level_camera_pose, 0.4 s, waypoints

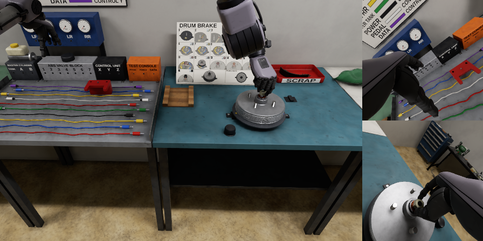R 316 509 813, 0 100 0, 41 0 -91, 10, tips 15 28 124, 22 61 125, 5 45 63, -12 42 56, -28 41 50. L -526 374 937, 0 100 0, -3 0 -100, 96, tips 15 12 123, 26 -105 124, 5 -106 125, -16 -106 122, -40 -102 103. Base. Camera 635, -1 63 78, 100 1 0
R579627453500600500541500409010t500500500i500500500m500500500r500500500l500500500 L369594484500600500497500400096t500500500i500500500m500500500r500500500l500500500 B500500500

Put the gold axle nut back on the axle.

R579627453500600500552500415012t500499500i500501500r500499500
